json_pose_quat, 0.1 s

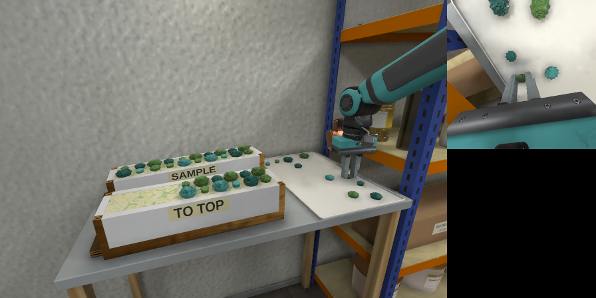R 699 0 17, 0 0 -100, 17 99 0, 18. Camera 184 507 334, 92 -20 -33, -23 -97 -5
{"arm": {"position": [0.699, 0.000, 0.017], "rotation": [0.002, -0.085, -0.996, -0.001], "gripper": 0.018}}

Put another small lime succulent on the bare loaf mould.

{"arm": {"position": [0.699, 0.001, 0.030], "rotation": [0.003, -0.088, -0.996, -0.001], "gripper": 0.015}}
